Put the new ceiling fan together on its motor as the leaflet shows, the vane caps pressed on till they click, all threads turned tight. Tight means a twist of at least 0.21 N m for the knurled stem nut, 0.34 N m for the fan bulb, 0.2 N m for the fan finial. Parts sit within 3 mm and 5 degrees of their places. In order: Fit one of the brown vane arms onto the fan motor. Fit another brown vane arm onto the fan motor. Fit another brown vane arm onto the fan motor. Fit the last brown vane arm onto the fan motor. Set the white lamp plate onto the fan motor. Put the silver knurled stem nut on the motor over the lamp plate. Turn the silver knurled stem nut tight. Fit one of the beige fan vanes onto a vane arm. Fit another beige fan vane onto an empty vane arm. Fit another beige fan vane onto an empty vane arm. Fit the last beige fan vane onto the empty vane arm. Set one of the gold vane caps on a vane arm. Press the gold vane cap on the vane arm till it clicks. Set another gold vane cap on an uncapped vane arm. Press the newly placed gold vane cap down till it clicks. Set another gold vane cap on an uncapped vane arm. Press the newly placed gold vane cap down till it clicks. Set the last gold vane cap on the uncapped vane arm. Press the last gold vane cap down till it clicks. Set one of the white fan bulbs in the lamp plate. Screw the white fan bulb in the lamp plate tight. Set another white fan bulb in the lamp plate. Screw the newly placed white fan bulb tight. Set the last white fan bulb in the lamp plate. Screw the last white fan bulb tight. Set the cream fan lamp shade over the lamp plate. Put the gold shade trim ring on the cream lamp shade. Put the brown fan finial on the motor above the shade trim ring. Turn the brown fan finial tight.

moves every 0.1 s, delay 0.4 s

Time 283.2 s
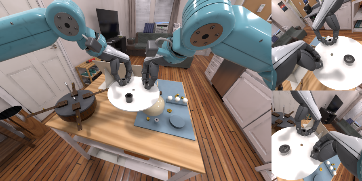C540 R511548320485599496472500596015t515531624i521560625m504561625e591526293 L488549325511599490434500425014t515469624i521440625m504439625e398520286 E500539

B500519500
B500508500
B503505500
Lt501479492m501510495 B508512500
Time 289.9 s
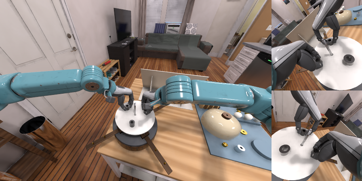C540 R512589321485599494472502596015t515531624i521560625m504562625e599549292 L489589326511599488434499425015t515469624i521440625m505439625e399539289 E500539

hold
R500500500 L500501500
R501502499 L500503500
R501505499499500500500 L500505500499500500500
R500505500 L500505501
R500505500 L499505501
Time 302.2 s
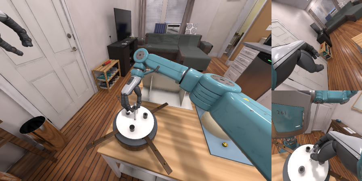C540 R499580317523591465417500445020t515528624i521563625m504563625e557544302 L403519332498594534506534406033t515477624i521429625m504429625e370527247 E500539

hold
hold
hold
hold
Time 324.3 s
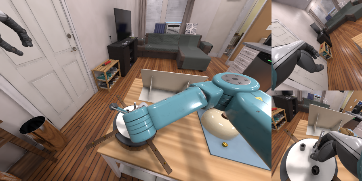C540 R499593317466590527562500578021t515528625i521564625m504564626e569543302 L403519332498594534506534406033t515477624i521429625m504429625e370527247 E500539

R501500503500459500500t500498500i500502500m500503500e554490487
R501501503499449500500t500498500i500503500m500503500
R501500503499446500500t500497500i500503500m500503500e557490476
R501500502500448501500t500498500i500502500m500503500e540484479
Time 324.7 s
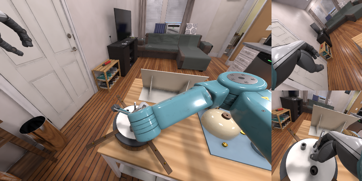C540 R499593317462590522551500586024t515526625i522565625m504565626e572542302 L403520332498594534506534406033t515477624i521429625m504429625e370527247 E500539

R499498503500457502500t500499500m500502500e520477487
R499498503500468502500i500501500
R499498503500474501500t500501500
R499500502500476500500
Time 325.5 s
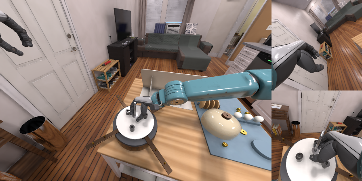C540 R499593317467590471436501577031t515524625i522569625m504570626e597528292 L403519332498594534506534406033t515477624i521429625m504429625e369527247 E500539

R498501500500464500500
R497501500500453500500
R496500500500446500500
R496500499500444501500
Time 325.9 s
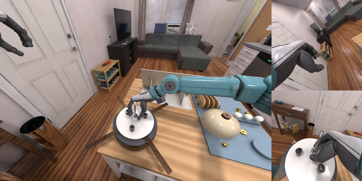C540 R499593317480590461411500545030t515524625i522569625m504570626e595544295 L403520332498594534506534406033t515477624i521429625m504429625e369527247 E500539

R496500498500449500500e425494509
R497500498501459500500e436489504
R499499500502473499500
R501500500501487499500
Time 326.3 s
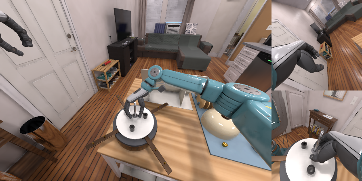C540 R499593317511590457404499474030t515524625i522569625m504570626e570551301 L403520332498594534506534406033t515477624i521429625m504429625e370527247 E500539

hold
hold
hold
Rt500506500i499495500m500494500
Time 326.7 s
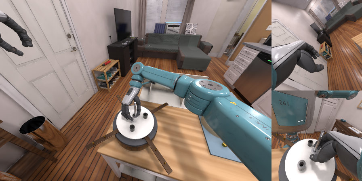C540 R499593317526590466422499437030t515524625i522569625m504570626e553548302 L403520332498594534506534406033t515477624i521429625m504429625e370527247 E500539

R500500501
Rt500506500i500495500m500494500
Rt500500499i500499500
R500500500500501500500t500506498i500496499m500497499
R500500500500503500500t501511497i499493498m501496498
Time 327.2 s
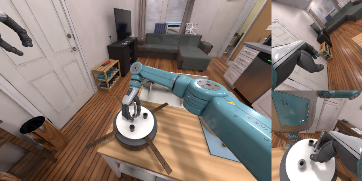C540 R499593317527590466423499436024t515528625i521566625m504566626e551548302 L403519332498594534506534406033t515477624i521429625m504429625e370527247 E500539

R501500501500514500500t501516496i499491497m501495497
R502500501500527500500
R503500502500541500500m500495498e563502497
R503500502500551500500i500492498
R504500501500556500500i500491498
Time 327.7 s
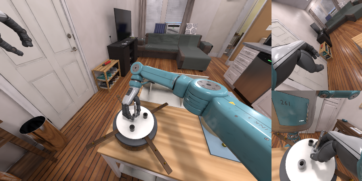C540 R499593317526590465421499439021t515528624i521564625m504564626e555548302 L403519332498594534506534406033t515477624i521429625m504429625e370527247 E500539

R504500501500555500500e564486480
R503500500500545501500e545475483
R502500500500536501500
R502500500500531500500
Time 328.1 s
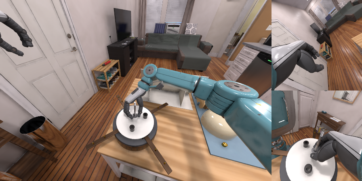C540 R499594317502590457400501497020t515529624i521564625m504565625e583549299 L403520332498594534506534406033t515477624i521429625m504429625e369527247 E500539

R502500499500529500500
R502500499500528500500e508483494
R502500498499527500500
R501500499499527500500
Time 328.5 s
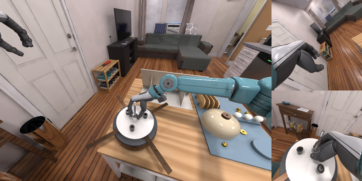C540 R499593317478590463414500552020t515529624i521564625m504564625e596540294 L403520332498594534506534406033t515477624i521429625m504429625e369527247 E500539

R501501498500530500500
R501501498500539500500
R500501498500547500500e473515516
R500500497500552500500
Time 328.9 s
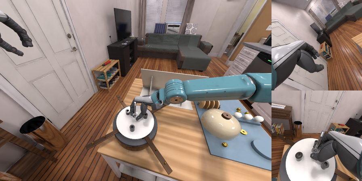C540 R500593317465590474442501581020t515530624i522564626m504565625e600533291 L403520332498594534506534406033t515477624i521429625m504429625e370527247 E500539

R499500497500554500500e438510523
R499500498500548500500
R499500498500537499500
R500500499500522499500
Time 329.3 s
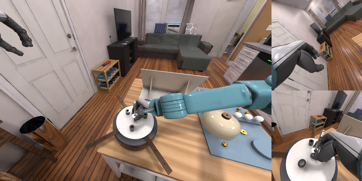C540 R499593317456590500502501600020t515530624i522564626m504565625e589540297 L403519332498594534506534406033t515477624i521429625m504429625e369527247 E500539

Rt503514496
hold
hold
Rt502512497i499493498m500496499
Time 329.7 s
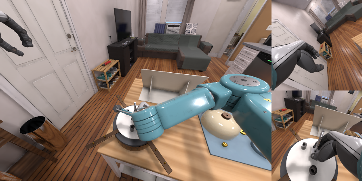C540 R499594317463590524556501583020t514529624i521564625m504565625e572544302 L403520332498594534506534406033t515477624i521429625m504429625e370527247 E500539

R500500500500498500500t501505499i500497499m500498499
R501500501500486500500t500499500i500501500m500501500e517492498
R501500502500472500500t500499500i500501500m500502500
R502500503500459500500t499498500i500502500m500502500e554489486
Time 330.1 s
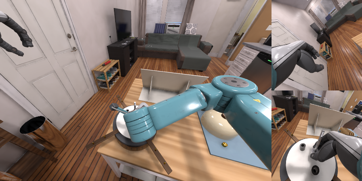C540 R499594317465590527562500579020t515529624i521564625m504565625e569545302 L403520332498594534506534406033t515477624i521429625m504429625e370527247 E500539

R502500503500450500500t499498500i500503500m500503500
R501500503500447500500t499497500i500504500m500503500e557489476
R500501503499448500500
R499499503500456501500i500502500e519478488
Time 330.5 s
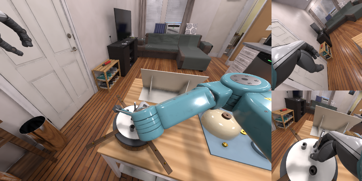C540 R499593317460590516538500592023t516527625i521565625m504566625e583541299 L403519332498594534506534406033t515477624i521429625m504429625e370527247 E500539

R499498502500467502500
R500498502500473501500
R499499503500475501500
R498499504501474501500e495509504
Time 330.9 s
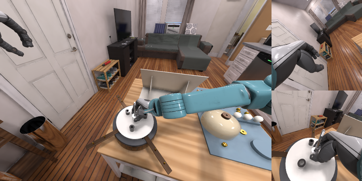C540 R499594317459591488474501596029t515525625i521568625m504569625e597538293 L403520332498594534506534406033t515477624i521429625m504429625e369527247 E500539

R498500502501472500500e496533506
R498501500500470500500e492545507
R499501500500469500500e484543509
R498500500500462500500
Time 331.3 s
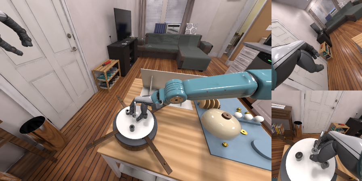C540 R499593317467590471435501576030t515524625i521569626m504569625e598530292 L403519332498594534506534406033t515477624i521429625m504429625e370527247 E500539

R497500500500452500500
R495499500500446501500
R496500499500444500500
R497500498501451500500e427491509
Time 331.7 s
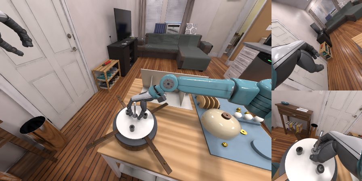C540 R499593317485590459407500536030t515524625i521569626m504569625e590548296 L403519332498594534506534406033t515477624i521429625m504429625e369527247 E500539

R498500498501461500500
R499500499501476499500
R500501500501490499500
hold
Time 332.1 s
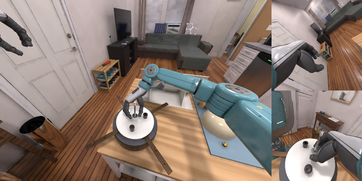C540 R499593317516590459408499461031t515524625i521569626m504569625e561550302 L403519332498594534506534406033t515477624i521429625m504429625e370527247 E500539

hold
R500500500500500499500t500503500i500498500m500499500
Rt500507500i500495500m500495500
Ri500495500
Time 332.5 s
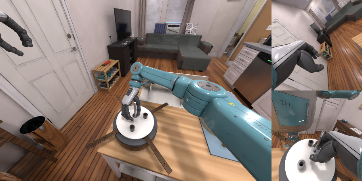C540 R499593317527590466423499436031t515524625i521569626m504569625e552549302 L403520332498594534506534406033t515477624i521429625m504429625e370527247 E500539

Rt500506500i500494500m500495500
Rt500500499i500499500m500494500
R500500500500503500500t501506498i499497499m500498499
R501500501500514500500t501512497i499494498m500498499
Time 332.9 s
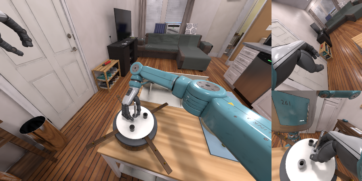C540 R499593317528590466423500436025t515527625i521566626m504567626e551548302 L403520332498594534506534406033t515477624i521429625m504429625e370527247 E500539

R502500502500527500500t502518495i499491497m501497498e544502501
R503500501500541500500i500491497
R504500501500551500500i500490497m500496498e576500490
R504500500500555501500e575495483
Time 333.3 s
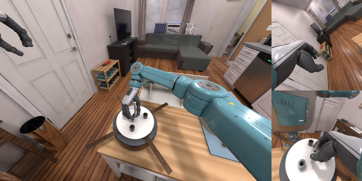C540 R499593317525590464418500443021t515528625i521564625m504564625e555549302 L403520332498594534506534406033t515477624i521429625m504429625e370527247 E500539

R503500500500554500500e563487480
R502500499500545501500e545479483
R501500499500536501500
R501500499499532501500
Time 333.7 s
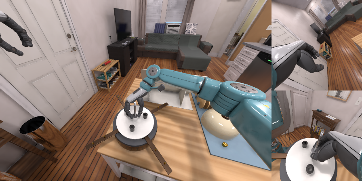C540 R499594317497590457400501508020t515530624i522565625m504564625e584548299 L403519332498594534505534406033t515477624i521429625m504429625e369527247 E500539

R501500499499530500500e508466493
R500500499500527500500
R500500498500526500500
R500500498499526501500e502502499
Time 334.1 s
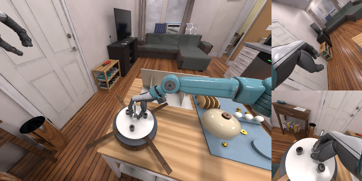C540 R500593317474590466421500561020t515530624i522564625m504564625e598538293 L403519332498594534506534406033t515477624i521429625m504429625e369527247 E500539

R500501499499528500500
R500501498500537499500
R499501498500546500500e474516515
R499500498500552501500
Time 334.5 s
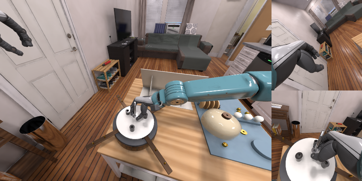C540 R500593317462590478450500587020t514530624i522565625m503564625e599531291 L403519332498594534506534406033t515477624i521429625m504429625e370527247 E500539

R499500498500555500500e439511524
R498500498500549500500
R498499499500539499500
R499499500500523499500t505515496
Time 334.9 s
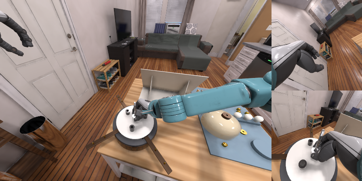C540 R499594317456590503509501600020t514530624i522565625m503564625e590538297 L403520332498594534506534406033t515477624i521429625m504429625e369527247 E500539

R500500501500510499500
R500500501
hold
Rt504513497i499491497
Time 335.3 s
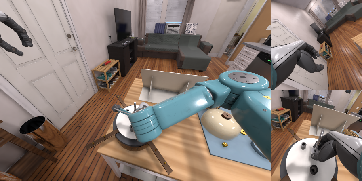C540 R499593316465590526560501580020t513530624i522564625m503564625e570542302 L403519332498594534506534406033t515477624i521429625m504429625e370527247 E500539

Rt502505499i499496499m500498500
R500500502500499500500t500499500i500501500m500501500
R500500502500489500500t500499500e514493498
R501500503500476500500t500499500i500502500m500502500
R502500503499462499500t500498500i500502500m500503500
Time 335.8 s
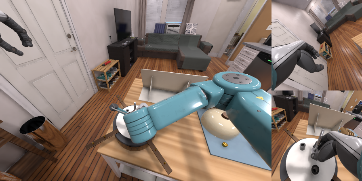C540 R499594316465590527562500579020t514529624i522565625m503564625e569542302 L403519332498594534506534406033t515477624i521429625m504429625e370527247 E500539

R502500503499451499500t500497500i500504500m500504500e561491481
R501501503500447500500e557489477
R500500503500448501500m500501500
R500499503500456501500t501499500
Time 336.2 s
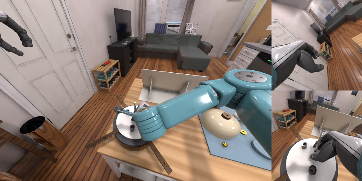C540 R499594317459590514533501594025t514527625i522567625m503566625e581539300 L403520332498594534506534406033t515477624i521429625m504429625e370527247 E500539

R499498503500467501500m501500500e507476493
R499499503500474501500
R499499503500477501500i499499500
R499499503500478500500
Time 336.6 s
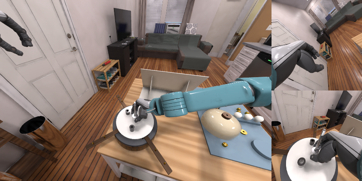C540 R499594316460590483462501593030t514525625i522570626m503569625e599534292 L403519332498594534506534406033t515477624i521429625m504429625e369527247 E500539

R498499503501476500500e498522505
R498500502500473500500e500546507
R499501501500471500500t501500500e495549507
R498500500500469500500e484542509
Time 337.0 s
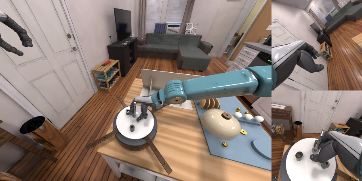C540 R499594317468590470432500574030t514524624i521569626m504569625e596526292 L403519332498594534506534406033t515477624i521429625m504429625e370527247 E500539

R497500500500461500500
R497501500500451500500
R496500500500445501500
R496500499500444501500e423499513
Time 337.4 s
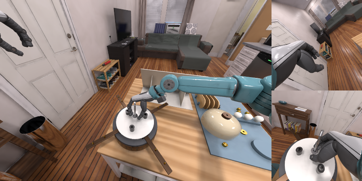C540 R499593317483590460408501540030t515524625i521569626m504569625e593544295 L403519332498594534506534406033t515477624i521429625m504429625e369527247 E500539

R497500498501452500500e429491507
R498499498501464499500
R500500499501479499500
hold
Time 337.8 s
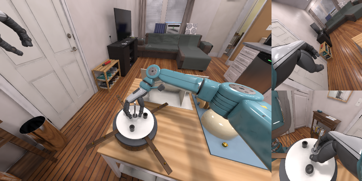C540 R499593317510590457403499476030t515524625i521569626m504569625e575550301 L403519332498594534506534406033t515477624i521429625m504429625e370527247 E500539

hold
hold
Rt500503500i500497500m500498500
Rt500506500i500494500m500495500
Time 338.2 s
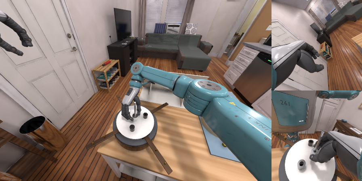C540 R499593317527590466423499436030t515524625i521569626m504569625e552548302 L403519332498594534506534406033t515477624i521429625m504429625e370527247 E500539

hold
Rt500502500i500494500m500495500
Rt500500499i500499499m500495500
R500500500500502500500t500504499i500497499m500499500
R501500501500514500500t501511497i500494498m500499499
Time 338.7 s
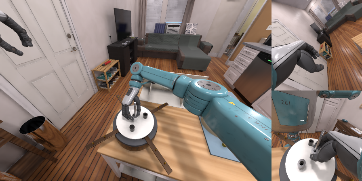C540 R499593317527590466423499436023t515527625i521565626m504565625e552548302 L403519332498594534506534406033t515477624i521429625m504429625e370527247 E500539

R502501502500528500500t501516496i500491497m500498498e544500501
R503501502500541500500t501512497i500493498
R503500502500550500500t501512497i499492498
R504500501500555500500t501513497i499491498m500496499e573494484
R504500500500555500500t501515496i499490497e564483480
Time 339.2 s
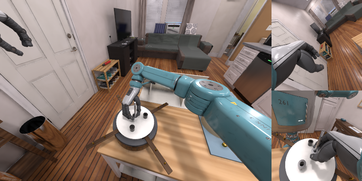C540 R499593317522590463415500448021t515528624i521564625m504564625e561548302 L403519332498594534506534406033t515477624i521429625m504429625e370527247 E500539

R503500500500546501500e544476483
R502500500500535501500m500495498
R502500500500530501500t502514496e514468491
R502500500500528500500
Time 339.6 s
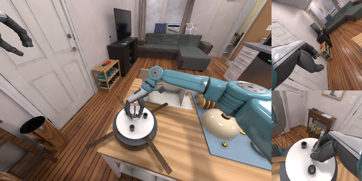C540 R499594317498590457400501507020t515529624i522563625m504564625e583547299 L403520332498594534506534406033t515477624i521429625m504429625e369527247 E500539

R502500499499527500500e504480495
R501501499499526500500
R501501499500526500500
R501500499500526500500
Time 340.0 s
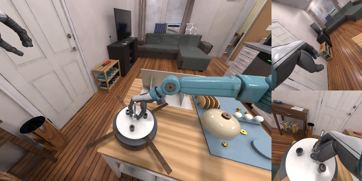C540 R499594317474590465420500560020t515529624i522563625m504564625e597536293 L403520332498594534506534406033t515477624i521429625m504429625e369527247 E500539

R501501498500533500500
R501501498500543500500
R500500497500550500500e462514520
R499500497500554500500
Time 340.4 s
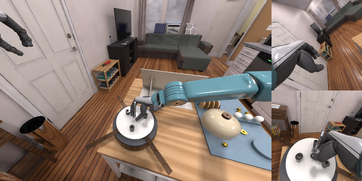C540 R499594317462590479452500588020t515529624i522563625m504564625e599533292 L403519332498594534506534406033t515477624i521429625m504429625e370527247 E500539

R499500497500551500500e437509520
R499500498500542500500
R499500499500527499500
R500500499500513499500
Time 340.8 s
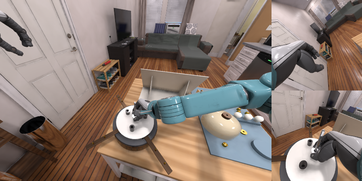C540 R499594317457590506514501599020t515529624i522563625m504564625e585540299 L403519332498594534506534406033t515477624i521429625m504429625e370527247 E500539

Rt504514496
R501500500500500500500
hold
hold
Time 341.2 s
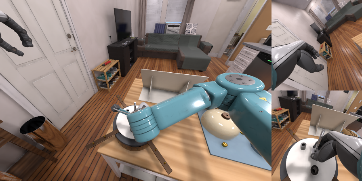C540 R499594317465590526561500579020t514529624i522563625m504564625e569543302 L403520332498594534506534406033t515477624i521429625m504429625e370527247 E500539

Rt501507498i499495498m500498499
R500500500500498500500t499500500i500500501m500501500
R500500501500486500500t500499500i500501500
R501500502500472500500t500499500i500502500m500502500e537489494
